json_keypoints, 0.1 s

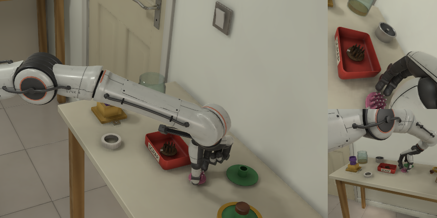R 706 -401 833, 0 0 -100, 78 63 0, 46, tips 21 34 176, 34 100 178, 8 101 177, -14 57 94, -30 56 84. Camera -93 -1206 1751, 53 66 -54, 81 -58 9
{"arm": {"points": [705.5, -401.8, 953.5, 680.2, -422.0, 833.4, 731.1, -380.6, 833.6], "thumb": [21.2, 33.6, 176.4], "index": [33.7, 100.4, 177.9], "middle": [8.4, 100.6, 177.4], "ring": [-14.1, 57.1, 93.7], "little": [-29.9, 55.7, 84.3]}}

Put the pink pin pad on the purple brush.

{"arm": {"points": [705.6, -401.8, 953.5, 682.8, -419.8, 833.4, 728.4, -382.8, 833.6], "thumb": [21.1, 36.8, 176.1], "index": [33.7, 95.4, 177.9], "middle": [9.4, 96.6, 177.4], "ring": [-14.2, 57.4, 93.4], "little": [-29.4, 55.8, 84.3]}}
